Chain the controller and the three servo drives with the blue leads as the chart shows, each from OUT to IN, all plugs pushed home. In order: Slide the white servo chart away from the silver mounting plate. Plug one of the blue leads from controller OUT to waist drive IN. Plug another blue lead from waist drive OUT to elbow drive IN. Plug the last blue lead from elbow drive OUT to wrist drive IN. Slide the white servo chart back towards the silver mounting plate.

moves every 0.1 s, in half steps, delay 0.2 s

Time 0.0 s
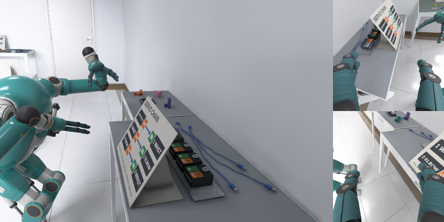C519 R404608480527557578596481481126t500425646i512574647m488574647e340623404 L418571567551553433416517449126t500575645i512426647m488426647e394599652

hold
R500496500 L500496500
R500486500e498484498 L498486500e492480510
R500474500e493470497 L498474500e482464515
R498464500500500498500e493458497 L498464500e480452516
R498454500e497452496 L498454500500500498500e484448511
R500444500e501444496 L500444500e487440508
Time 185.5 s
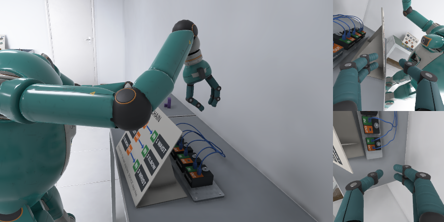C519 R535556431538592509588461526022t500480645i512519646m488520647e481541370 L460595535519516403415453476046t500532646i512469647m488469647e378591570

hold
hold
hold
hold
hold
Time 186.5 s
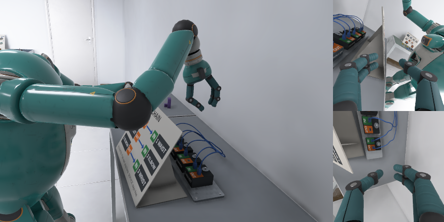C519 R535556431538592509588461526022t500480645i512519646m488520647e481541370 L460595535519515403415453476046t500532646i512469647m488469647e378592570

done
